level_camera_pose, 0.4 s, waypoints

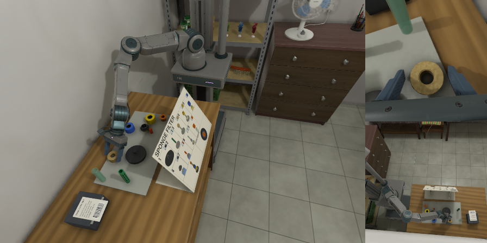R -418 792 496, -32 79 -52, -86 -1 51, 74. Base. Camera 824, -7 75 66, 100 9 0
R396698374468579448414499551074 B500500500

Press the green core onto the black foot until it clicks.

R397685374
